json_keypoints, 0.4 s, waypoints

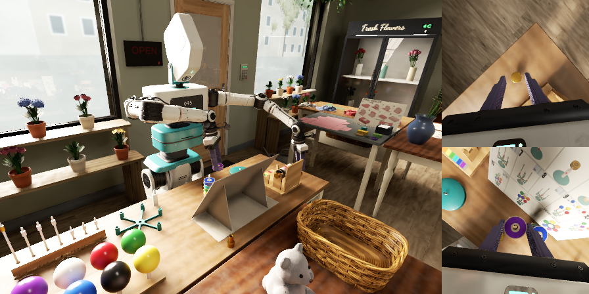R 371 22 181, 18 13 -97, 55 -83 -1, 55. L 535 567 70, 12 18 -97, 83 -56 0, 48. Base. Camera 1174 -702 733, -68 63 -38, 67 74 3
{"right": {"points": [349.3, 7.1, 298.2, 350.6, 53.6, 181.4, 391.9, -8.8, 181.0]}, "left": {"points": [520.6, 545.3, 186.6, 563.6, 548.5, 69.6, 507.4, 586.3, 69.7]}, "base": [0.0, 0.0, 0.000]}

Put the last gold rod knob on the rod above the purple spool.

{"right": {"points": [368.7, -54.0, 312.8, 379.5, -12.6, 195.8, 406.4, -73.6, 195.7]}, "left": {"points": [520.7, 545.1, 186.7, 563.6, 548.5, 69.7, 507.4, 586.3, 69.8]}}
